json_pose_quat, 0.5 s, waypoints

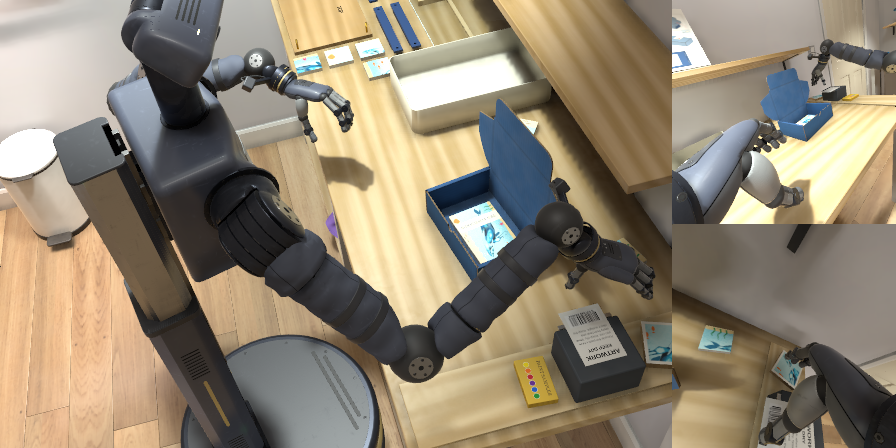R 594 -426 923, 2 4 -100, 87 -49 -1, 96, tips 15 -14 122, 21 108 124, 4 109 124, -13 109 120, -28 107 101. L 362 216 926, 4 -57 -82, -71 56 -42, 70, tips 15 -4 124, 21 -89 125, 4 -89 125, -13 -90 122, -27 -91 109. Base. Camera -60 -964 2030, 21 63 -75, 88 -45 -13
{"right": {"position": [0.594, -0.426, 0.923], "rotation": [0.014, -0.862, -0.507, -0.017], "gripper": 0.096, "thumb": [0.015, -0.014, 0.122], "index": [0.021, 0.108, 0.124], "middle": [0.004, 0.109, 0.124], "ring": [-0.013, 0.109, 0.120], "little": [-0.028, 0.107, 0.101]}, "left": {"position": [0.362, 0.216, 0.926], "rotation": [0.098, 0.376, -0.877, 0.283], "gripper": 0.070, "thumb": [0.015, -0.004, 0.124], "index": [0.021, -0.089, 0.125], "middle": [0.004, -0.089, 0.125], "ring": [-0.013, -0.090, 0.122], "little": [-0.027, -0.091, 0.109]}, "base": [0.000, 0.000, 0.000]}

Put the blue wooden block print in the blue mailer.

{"right": {"position": [0.661, -0.510, 0.875], "rotation": [0.030, -0.882, -0.467, -0.053], "index": [0.020, 0.107, 0.124], "middle": [0.004, 0.110, 0.124], "little": [-0.028, 0.106, 0.102]}, "left": {"thumb": [0.015, -0.005, 0.124], "ring": [-0.013, -0.089, 0.122]}, "base": [0.000, 0.000, -0.001]}
